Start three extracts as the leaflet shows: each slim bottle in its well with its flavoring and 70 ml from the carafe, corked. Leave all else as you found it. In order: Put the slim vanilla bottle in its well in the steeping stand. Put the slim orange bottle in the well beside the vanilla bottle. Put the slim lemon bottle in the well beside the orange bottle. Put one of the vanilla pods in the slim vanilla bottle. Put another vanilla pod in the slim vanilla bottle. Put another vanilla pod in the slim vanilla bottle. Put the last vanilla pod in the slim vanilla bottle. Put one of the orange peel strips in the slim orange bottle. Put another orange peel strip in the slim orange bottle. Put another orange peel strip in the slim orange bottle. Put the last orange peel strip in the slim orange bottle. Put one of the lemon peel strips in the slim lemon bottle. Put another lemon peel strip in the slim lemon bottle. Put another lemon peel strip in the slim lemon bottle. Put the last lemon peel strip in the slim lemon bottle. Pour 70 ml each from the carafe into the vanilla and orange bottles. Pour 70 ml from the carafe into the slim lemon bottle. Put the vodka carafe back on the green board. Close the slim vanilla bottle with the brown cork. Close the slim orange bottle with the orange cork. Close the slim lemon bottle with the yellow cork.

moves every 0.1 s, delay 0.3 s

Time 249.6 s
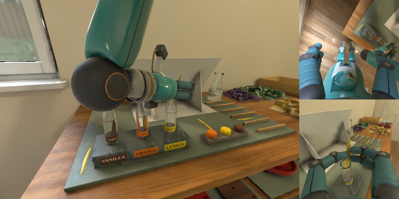C521 R520521333564521574576500435010t500486629i512513630m488512630e507443316 L443464288500600500570500571126t500575645i512426647m488426647e419431222 E454521

Rt500499500
hold
Rt500501500
hold
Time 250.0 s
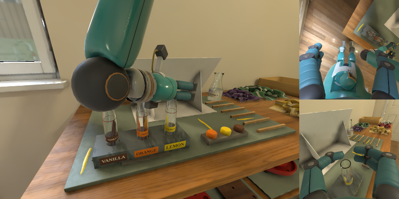C521 R520521333564521574576500435021t500480630i512518630m488518630e508443316 L443464288500600500570500571126t500575645i512426647m488426647e419431222 E454521

hold
R498498499500501502500
R497495498501502505500
R495492498501503508500
R494490498501503512500
R492488499502505515500
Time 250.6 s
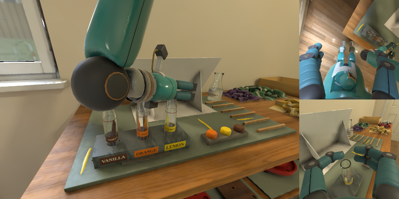C521 R520520333564522574575502434020t500481630i512518630m488518630e508442316 L443464288500600500570500571126t500575645i512426647m488426647e419431222 E454521

R491488501502506517500
R492490505502507517500
R493493508501508517500
R494495511501509517500
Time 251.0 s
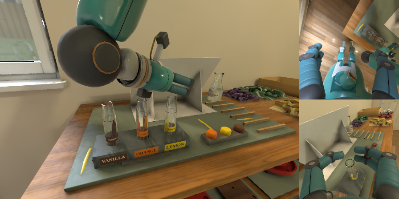C521 R517516332563532571569518430020t500481630i512518630m488518630e515434317 L443464288500600500570500571126t500575645i512426647m488426647e419431222 E454521

R495497514501510516500
R495500516501510516500
R496502516501510516500
R498503517501511515500e520497506
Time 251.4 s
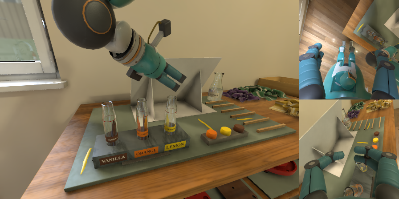C521 R514513336561547564553535423020t500481630i512518630m488518630e524430320 L443464288500600500570500571126t500575645i512426647m488426647e419431222 E454521

R500505518501512515500e521500507
R501507518500512515500e527509512
R502507518500512515500e529512513
R503509518500512514500
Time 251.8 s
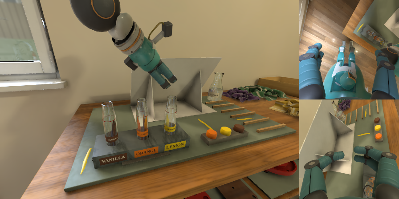C521 R513515343559560555530547417020t500481630i512518630m488518630e533429323 L443464288500600500570500571126t500575645i512426647m488426647e419431222 E454521

R504511518500512514500
R505510517500513514500
R508511516499513514500e528514508
R510513516499513514500e529515507
